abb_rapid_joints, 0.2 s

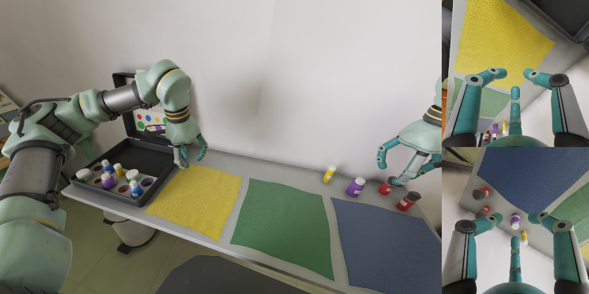R joints 104 40 -88 74 145 -131 -17, 570 -301 155, 0 0 -100, -17 98 0, 51, tips 0 -33 147, 29 17 147, -29 17 147. L joints 98 53 -77 114 -127 125 79, 456 260 134, 11 -3 -99, 49 87 3, 34, tips 0 24 146, 22 -13 147, -21 -12 146. Torso joints 245. Base. Head 20 36. Camera 108 30 476, 76 28 -59, 34 -94 0
T_ROB_R: MoveAbsJ [104.1,40.4,-87.8,74.4,144.8,-130.7,-17.4], vmax, fine, tool0;
T_ROB_R: g_MoveTo 50.9;
T_ROB_R: Set_thumb [0.0,-33.4,146.7];
T_ROB_R: Set_index [29.1,16.6,146.6];
T_ROB_R: Set_middle [-29.1,16.6,146.6];
T_ROB_L: MoveAbsJ [98.3,53.3,-77.5,114.4,-126.7,125.3,78.6], vmax, fine, tool0;
T_ROB_L: g_MoveTo 33.6;
T_ROB_L: Set_thumb [0.0,24.5,146.3];
T_ROB_L: Set_index [21.7,-12.8,146.5];
T_ROB_L: Set_middle [-21.5,-12.4,146.3];
Set_torso [245.1];
Set_base [0.0,0.0,0.0];
Set_head [20.0,36.1];

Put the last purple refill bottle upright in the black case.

T_ROB_R: MoveAbsJ [103.8,38.5,-88.7,71.9,142.9,-128.3,-13.1], vmax, fine, tool0;
T_ROB_R: g_MoveTo 51.2;
T_ROB_R: Set_thumb [0.0,-33.5,146.7];
T_ROB_R: Set_index [28.6,16.9,146.5];
T_ROB_R: Set_middle [-28.6,16.9,146.5];
T_ROB_L: MoveAbsJ [97.6,43.4,-78.3,107.6,-129.1,124.3,82.1], vmax, fine, tool0;
T_ROB_L: g_MoveTo 33.7;
T_ROB_L: Set_thumb [0.0,24.3,146.3];
T_ROB_L: Set_index [22.1,-12.3,146.6];
T_ROB_L: Set_middle [-21.6,-11.8,146.2];
